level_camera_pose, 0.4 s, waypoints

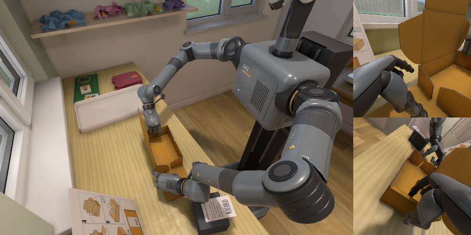R -126 735 669, -2 100 -1, 30 0 -96, 21, tips 17 19 123, 26 72 125, 6 42 71, -13 40 67. L -69 743 412, -18 76 62, 98 19 5, 62, tips 16 7 123, 28 -99 125, 6 -44 75, -13 -41 66. Base. Camera 783, -1 69 73, 100 2 0
R469684417498600499530500404021t500500500i500500500m500500500r500500500 L483686353482576562598519505062t500500500i500500500m500500500r500500500 B500500500

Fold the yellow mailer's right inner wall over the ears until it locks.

R469687417500600500530500405043t500487500i501514500m500508518r500500499 L484687351492580560599513497046t500488497i499511497r500500499
